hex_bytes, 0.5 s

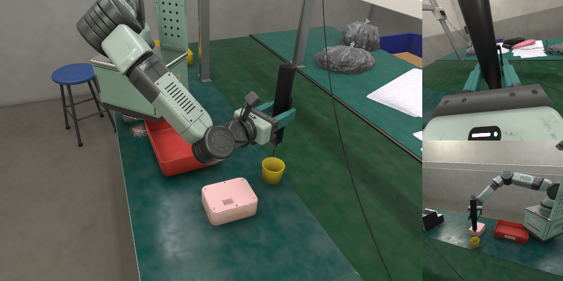R 176 394 642, 77 1 64, 64 0 -77, 43. Camera 628, 0 60 80, 100 0 0

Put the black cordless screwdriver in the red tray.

8415527119324926BA92C
